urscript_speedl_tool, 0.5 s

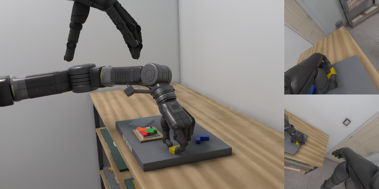R -75 62 571, 0 100 0, 100 0 4, 96, tips 15 -12 123, 21 106 124, 4 106 125, -13 107 122, -28 104 102. L 69 370 821, 0 100 1, -49 -1 87, 11, tips 18 -28 107, 17 -64 109, 6 -43 66, -10 -41 58, -21 -40 53. Camera 401, -1 24 97, 100 6 0

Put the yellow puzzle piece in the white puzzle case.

speedl(in_tool([0.000, 0.000, 0.000, 0.00, 0.00, 0.00]), a=5) # right
rq_move(0) # right
set_thumb([0.000, 0.000, 0.000]) # right
set_index([0.000, 0.000, 0.000]) # right
set_middle([0.000, 0.000, 0.000]) # right
set_ring([0.000, 0.000, 0.000]) # right
set_little([0.000, 0.000, 0.000]) # right
speedl(in_tool([-0.002, 0.014, -0.060, 0.01, 0.01, -0.29]), a=5) # left
rq_move(255) # left
set_thumb([0.000, 0.000, 0.000]) # left
set_index([0.000, 0.000, 0.000]) # left
set_middle([0.000, -0.002, -0.005]) # left
set_ring([0.000, -0.003, -0.004]) # left
set_little([-0.001, -0.003, -0.004]) # left
